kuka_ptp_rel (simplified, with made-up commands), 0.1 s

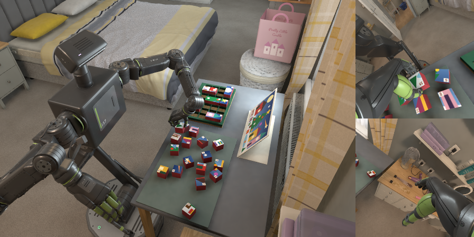R joints 99 94 -59 120 -87 91 -154, 352 -410 1176, 0 0 -100, 100 0 0, 96, tips 15 -12 123, 21 106 124, 4 106 125, -13 107 122, -28 104 102. L joints 82 55 -102 106 108 -94 -126, 325 274 874, 4 3 -100, 100 8 4, 41, tips 15 -18 124, 23 -74 125, 6 -73 125, -10 -42 56, -22 -42 51. Torso joints 434. Base. Camera 739 -706 1909, -29 67 -68, 93 36 -4

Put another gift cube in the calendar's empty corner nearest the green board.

L: PTP_REL {A1 0.03, A2 2.54, A3 0.09, A4 -1.63, A5 -1.63, A6 -1.71, A7 -4.25}
L: GRIP(25.8)
